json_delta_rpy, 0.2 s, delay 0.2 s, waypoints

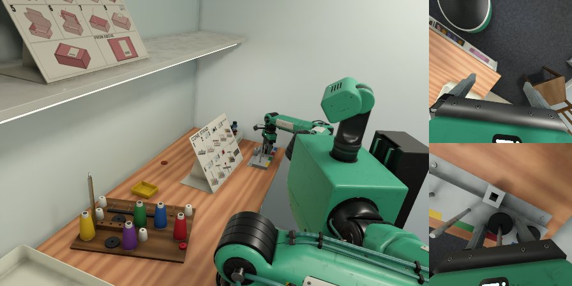R 17 -903 36, 1 0 -100, 18 -98 0, 65. L 432 487 386, 0 0 -100, 0 100 0, 110. Base. Camera 516 779 881, -9 -90 -43, -99 6 8

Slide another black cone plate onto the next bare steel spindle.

{"right": {"position": {"x": -0.1, "y": -0.3, "z": 12.9}, "rotation": {"roll": -0.4, "pitch": 0.2, "yaw": 0.0}}, "base": {"forward": 0.2, "left": -0.6, "turn_left": 0.0}}
